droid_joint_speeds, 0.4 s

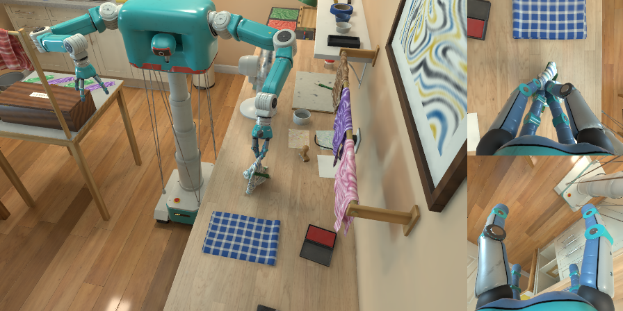R joints 57 62 -46 124 87 -102 -20, 374 -256 1207, 0 0 -100, 1 100 0, 126, tips 0 -73 123, 72 0 123, 0 72 123, -72 0 123. L joints 53 82 -73 85 -96 40 -25, 534 527 1102, 47 0 -88, 62 -71 33, 0, tips 0 7 124, 9 0 126, 0 -6 128, -5 0 126. Torso joints 680. Base. Camera 1494 628 2011, -71 -15 -69, -20 98 -1

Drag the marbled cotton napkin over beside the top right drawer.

[0.00, 0.00, 0.00, 0.00, 0.00, 0.00, 0.00, 0.00, 0.000, 0.000, 0.000, 0.000, 0.000, 0.000, 0.000, 0.000, 0.000, 0.000, 0.000, 0.000, -0.10, -0.21, -0.01, -0.22, -0.12, -0.23, 0.02, 1.00, 0.000, 0.000, 0.000, 0.000, 0.000, 0.000, 0.000, 0.000, 0.000, 0.000, 0.000, 0.000, 0.000, 0.000, 0.000, 0.000]
